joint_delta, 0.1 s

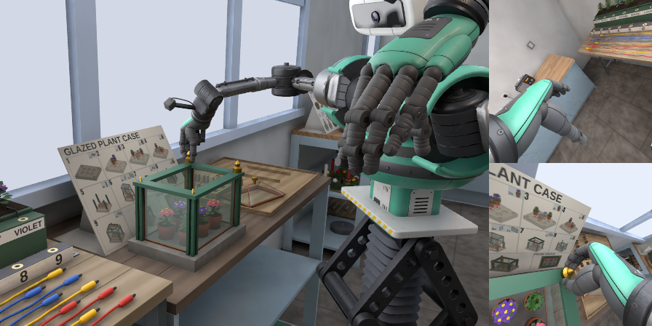R joints 95 73 -98 114 56 -102 114, 437 -397 214, 0 0 -100, 26 -97 0, 23, tips 14 27 124, 24 66 125, 6 64 125, -10 43 56, -22 42 51. L joints 68 122 -35 120 99 -81 32, 300 485 450, 0 1 -100, -91 -42 0, 96, tips 15 12 123, 21 -106 124, 4 -106 125, -13 -107 122, -28 -104 102. Torso joints 369. Base. Camera 528 887 550, -19 -95 -26, -98 18 5

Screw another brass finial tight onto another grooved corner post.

R494608508576453676243510t501495500i500504500m500505500r500499502l500500503 B500500500
